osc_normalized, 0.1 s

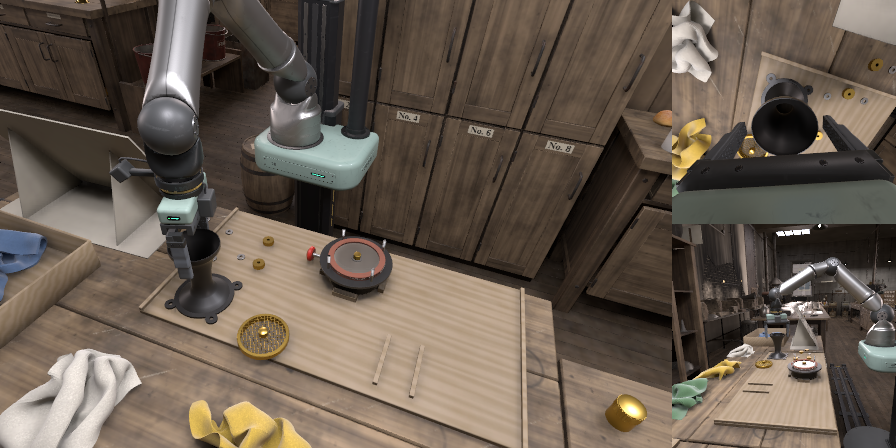R 610 78 137, 0 0 -100, -92 -39 0, 110. Camera 1011 462 610, -74 -24 -62, -36 93 6

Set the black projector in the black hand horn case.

[0.000, 0.000, 0.000, 0.000, 0.000, 0.000, -1.00]
